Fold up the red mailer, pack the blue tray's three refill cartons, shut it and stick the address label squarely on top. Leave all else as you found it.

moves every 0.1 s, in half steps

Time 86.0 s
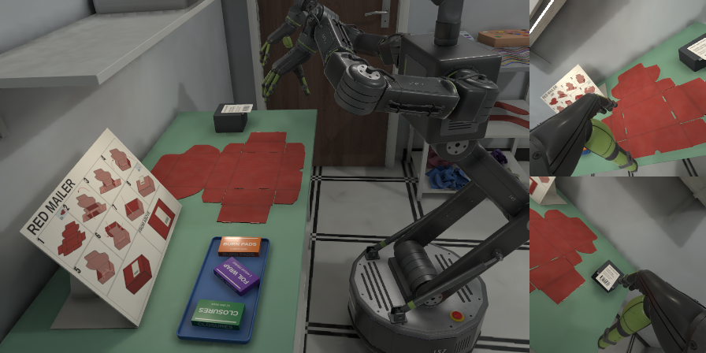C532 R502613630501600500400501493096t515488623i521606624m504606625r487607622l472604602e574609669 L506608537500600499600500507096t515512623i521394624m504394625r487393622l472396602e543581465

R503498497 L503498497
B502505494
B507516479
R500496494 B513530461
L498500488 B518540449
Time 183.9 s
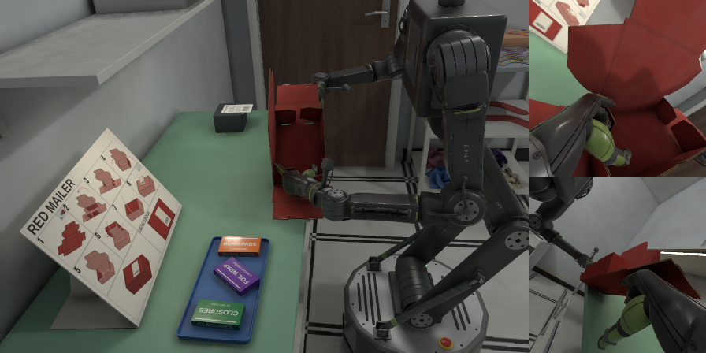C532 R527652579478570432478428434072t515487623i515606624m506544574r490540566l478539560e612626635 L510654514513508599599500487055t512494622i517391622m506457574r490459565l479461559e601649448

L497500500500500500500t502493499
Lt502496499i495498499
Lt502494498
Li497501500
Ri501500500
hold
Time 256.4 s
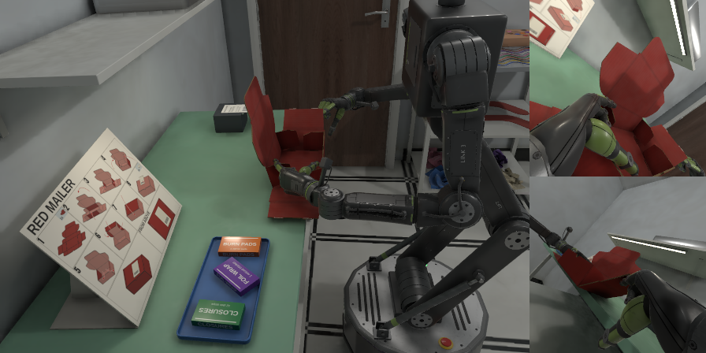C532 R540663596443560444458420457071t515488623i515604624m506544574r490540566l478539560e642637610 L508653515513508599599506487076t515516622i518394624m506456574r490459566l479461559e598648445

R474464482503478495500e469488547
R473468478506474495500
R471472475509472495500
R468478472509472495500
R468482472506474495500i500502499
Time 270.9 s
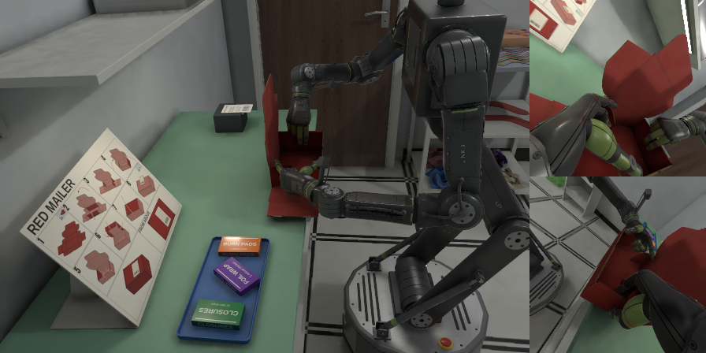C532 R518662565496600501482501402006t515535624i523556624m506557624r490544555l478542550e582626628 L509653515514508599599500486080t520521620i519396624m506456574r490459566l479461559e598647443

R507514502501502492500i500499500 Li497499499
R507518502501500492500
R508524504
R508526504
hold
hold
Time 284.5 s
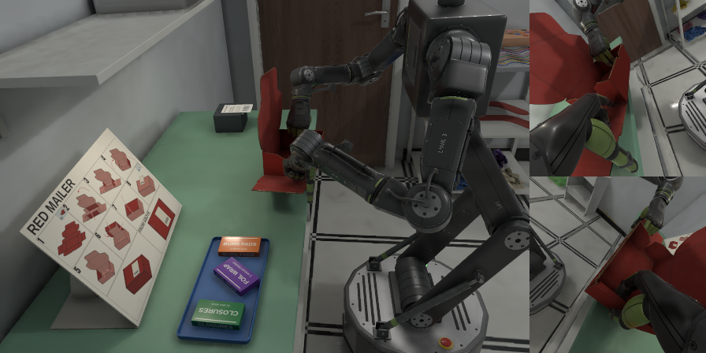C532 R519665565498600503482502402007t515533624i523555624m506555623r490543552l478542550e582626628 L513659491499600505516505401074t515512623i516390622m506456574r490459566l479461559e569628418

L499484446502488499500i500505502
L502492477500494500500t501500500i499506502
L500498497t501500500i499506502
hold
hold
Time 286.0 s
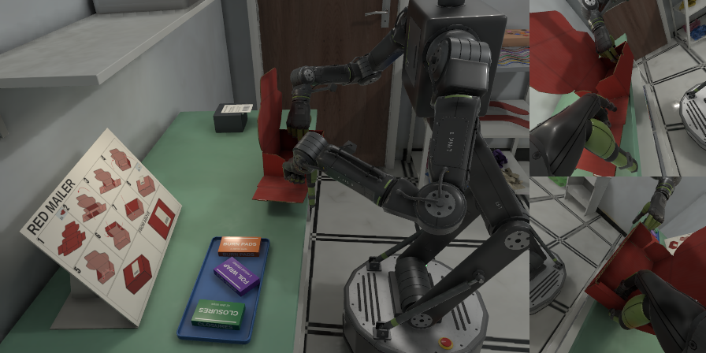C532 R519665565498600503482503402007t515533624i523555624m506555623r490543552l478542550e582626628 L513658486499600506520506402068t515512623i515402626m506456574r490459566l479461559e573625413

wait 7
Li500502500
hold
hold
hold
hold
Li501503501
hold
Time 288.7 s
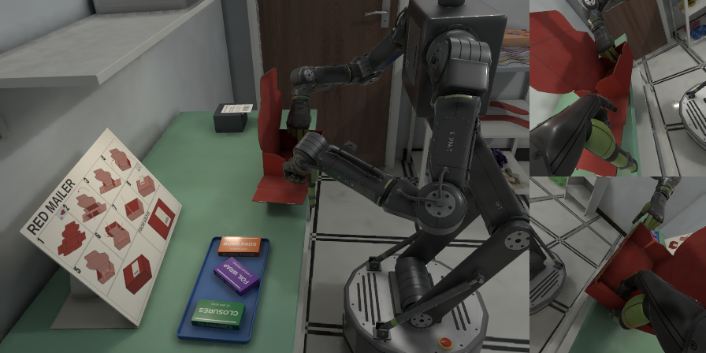C532 R519665565498600503482503402007t515533624i523555624m506555623r490543552l478542550e582626628 L514658486499600506520506402068t515512623i515403626m506456574r490459566l479461559e573625413

hold
Li500501500
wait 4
Li500501501
Li500502501
hold
hold
Li501500500
Li501499499
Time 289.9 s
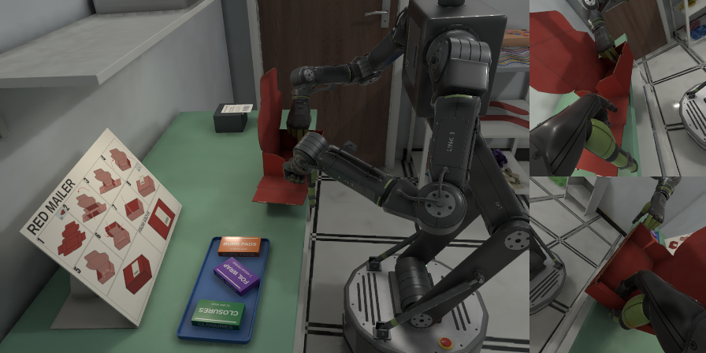C532 R519665565498600503482503402007t515533624i523555624m506555623r490543552l478542550e582626628 L513658486499600506520506402067t515512623i516404626m506456574r490459566l479461559e573625413

Li500498499
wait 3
Li500501500
hold
Li500502501
hold
Li500502501
hold
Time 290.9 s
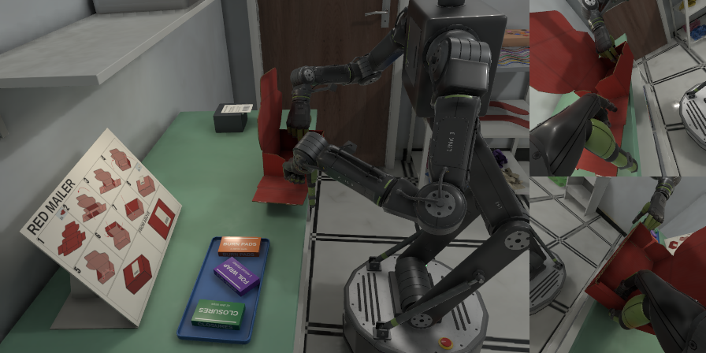C532 R519665565498600503482503402007t515533624i523555624m506555623r490543552l478542550e582626628 L513658486499600506520506402067t515512623i515404626m506456574r490459566l479461559e573625413

hold
Li500501500
hold
Li500499500
hold
hold
Li500499499
Li500498499
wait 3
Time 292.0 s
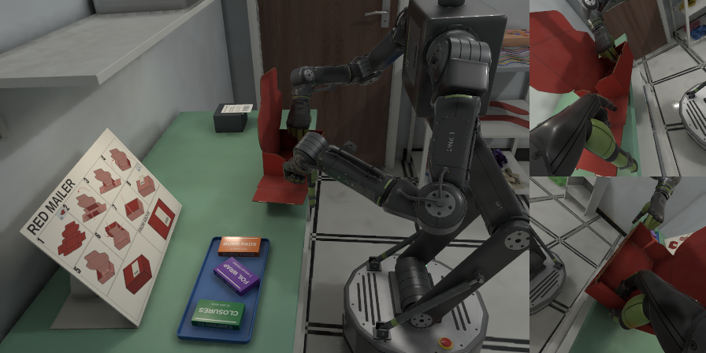C532 R519665565498600503482503402007t515533624i523555624m506555623r490543552l478542550e582626628 L514658486499600506520506402068t515512623i515402625m506456574r490459566l479461559e573625413

hold
hold
Li500501500
hold
hold
Li500501501
Li500502501
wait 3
Li500501500
hold
Li500500499
hold
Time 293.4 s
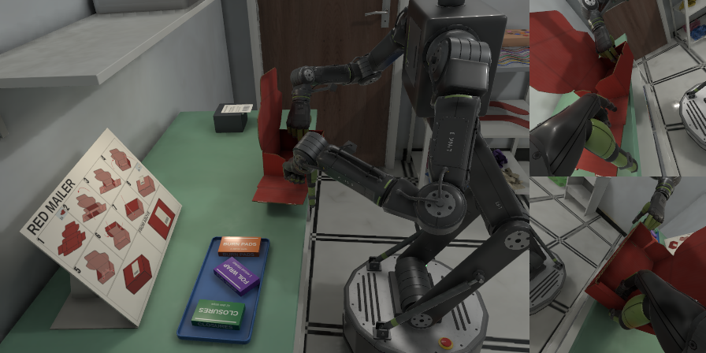C532 R519665565498600503482503402007t515533624i523555624m506555623r490543552l478542550e582626628 L513658486499600506520506402068t515512623i515402625m506456574r490459566l479461559e573625413

Li500501500
Li500502501
Li500503502
Li500503501
R507522502t502518494i499497499m500497498r500500505l501500501
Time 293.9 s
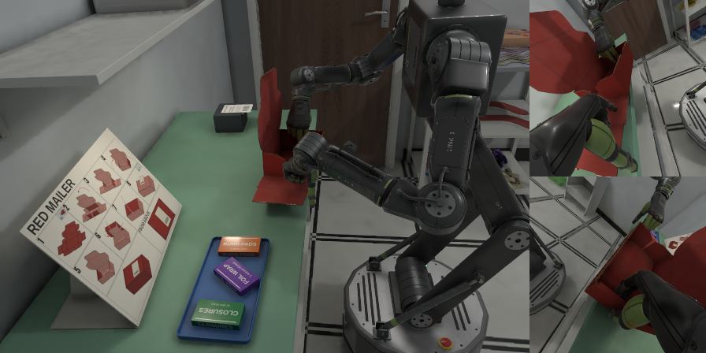C532 R519665565498600503482503402007t515533624i523555624m506555623r490543552l478542550e582626628 L513658486499600506520506402067t515512623i515403626m506456574r490459566l479461559e573625413

R504514502497500497500t503528488i498492497m499492496
R502508499499500498500t504532486i498490496m499491496r500500504 Li500501500
R500502497t504533485i499489496m499492496
R499500496502502499500m500492496 Li500499500
R499500496506502498500t503531486i498488495
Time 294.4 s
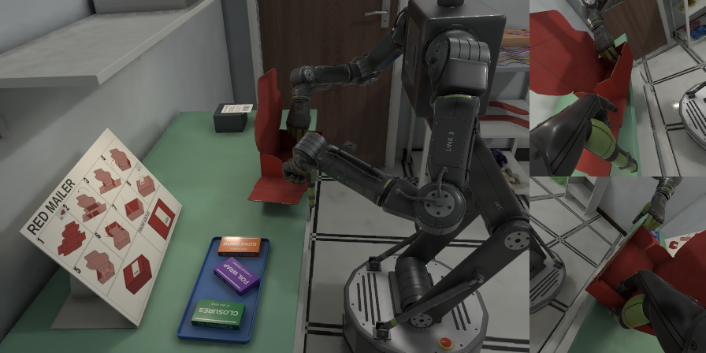C532 R518664564497600505482504402004t516535624i524555624m505553623r490543553l478542551e581626628 L513658486499600506520506402067t515512623i515404626m506456574r490459566l479461559e573625413

R500500497507500496500 Li500493499
R500500497509500495500r499500502 Li500492498
R502500499509500495500 L508500491504496502500i500493498
R502500499509500495500 L524500464515486505500
R503500497507500496500 L539500441525480508500
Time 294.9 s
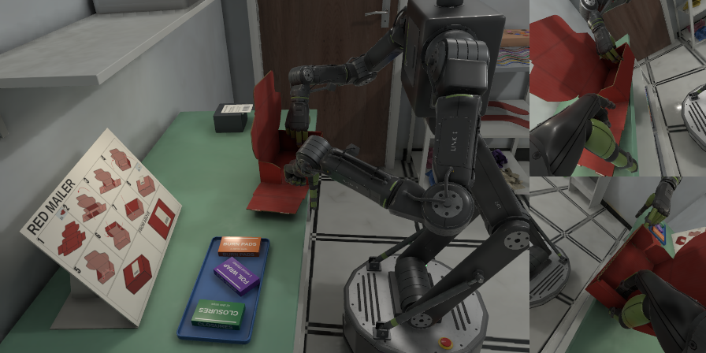C532 R518664564499599512482512402004t516535624i523555624m506553623r490543554l478542551e577626626 L514658484498600508522509403071t515512623i515395624m506456574r490459566l479461559e579623410

R503500497506498498500 L545502436529476509500
R504500499506496498500 L546506446530476511500e626486485
R503500500 L548508451530476511500e635522527
R501500502502496499500 L558520454531474515500e652542565
R501500502502494499500 L571538453534472518500e657538592
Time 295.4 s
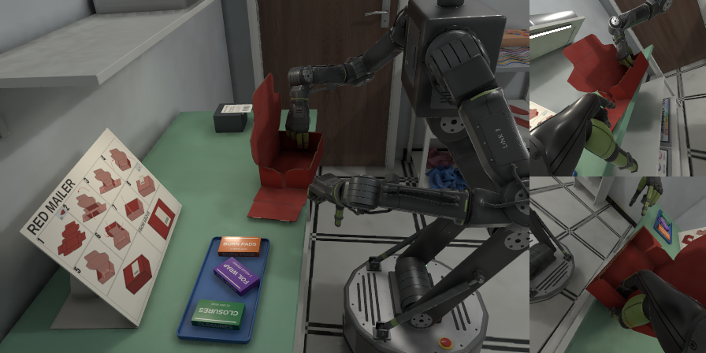C532 R518664563500598518485517403004t516535624i523555624m506553623r490543554l478542551e575625624 L527660469482591537541541418072t515512623i515394624m506456574r490459566l479461559e614623410

R501500502500494500500 L573546459534472518500
R501498502499494498500 L559542474527478516500
L542536488519486513500
R500500500500496500500 L530526495512490508500
L517514499507494505500
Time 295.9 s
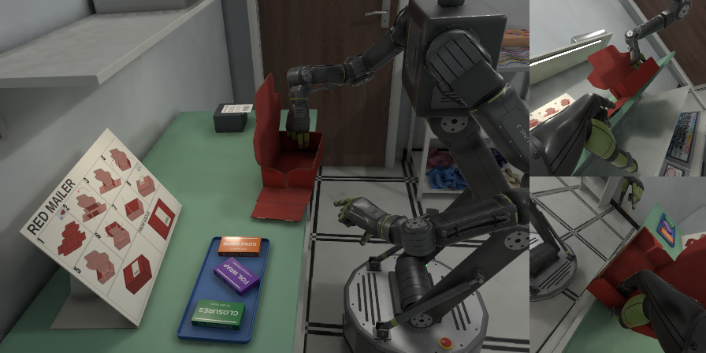C532 R518664563500598518489518402004t516535624i523555624m506553623r490543554l478542551e574625624 L540669463462577551547563439072t515512623i515394624m506456574r490459566l479461559e638629432

L508506501
L501500502
L500498503500500500500
Rt501530486i497486494m499491495 L498498501
hold
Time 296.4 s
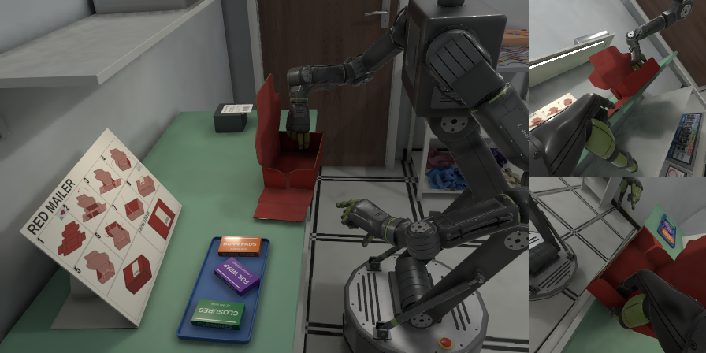C532 R518665563499598518490518402004t516535624i523555624m506553623r489543554l478542551e574625624 L541670463460576551547565440072t515512623i515394624m506456574r490459566l479461559e639629433

hold
hold
R501500504 L502498499
hold
hold
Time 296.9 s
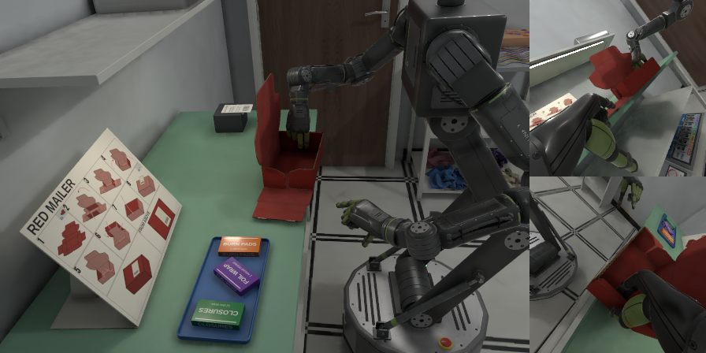C532 R518665563500598518490518402004t516535624i522555624m505553623r489543554l478542551e574625624 L541670462461576551547565440072t515512623i515394624m506456574r490459566l479461559e639629433

R501498502
hold
R501498502500498500500 L498504501
R501498502500494500500 L486528499507498505500
R501498502500492500500t500529487 L473554496515496511500
R500498500500492500500 L479574500523492517500
R500498500500492500500 L488580505524488522500
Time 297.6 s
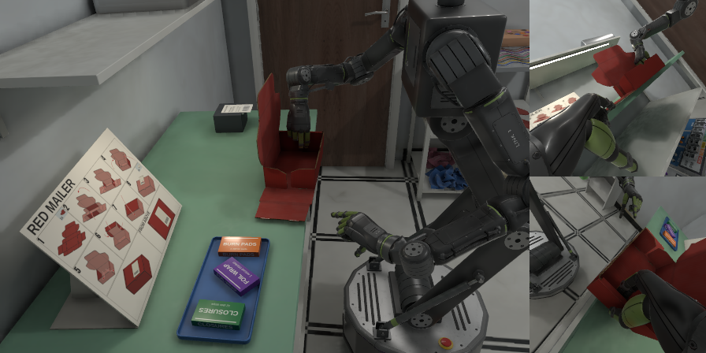C532 R518664564499598518495518402004t516535624i522555624m505553623r489543554l478542551e574625624 L537680462453567557543574448072t515512623i515394624m506456574r490459566l479461559e632637440

R500498500499492498500 L482570516519490516500
R503498500499492498500 L467552523511494509500e447532524
R503500500500494500500 L458530522e456518501
R502500499500496500500 L459514519500498500500e468508487
R500498500 L469502513e480502488
